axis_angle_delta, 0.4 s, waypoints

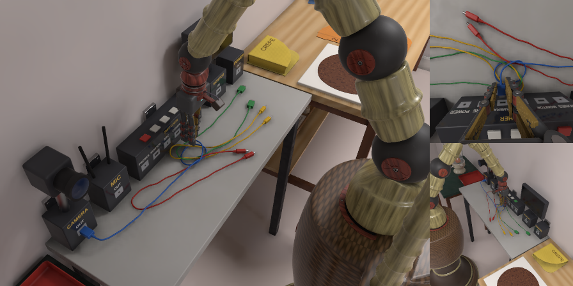R 580 -29 56, 8 1 -100, 0 100 1, 20. Base. Camera 49 683 910, 38 -60 -71, -85 -53 0

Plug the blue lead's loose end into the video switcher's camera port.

position: 0.1 0.1 0.1; rotation: -0.25 -0.80 0.54 0.4; gripper: 0.0
base: 0.0 0.0 -0.1
